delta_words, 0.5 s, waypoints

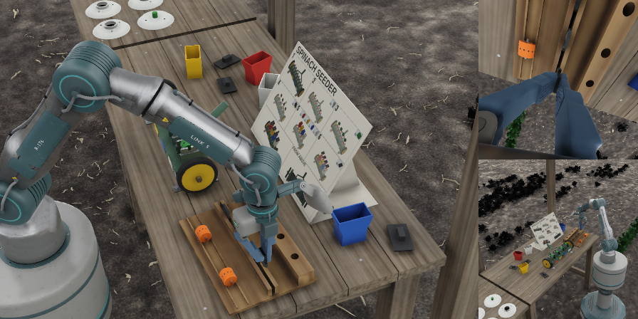R 2 1106 981, 0 100 0, 91 0 41, 4. Base. Camera 1196, -3 64 76, 100 5 0

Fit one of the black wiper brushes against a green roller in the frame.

R left 58 up 57 away 143 cw 1 close 4 B500500500
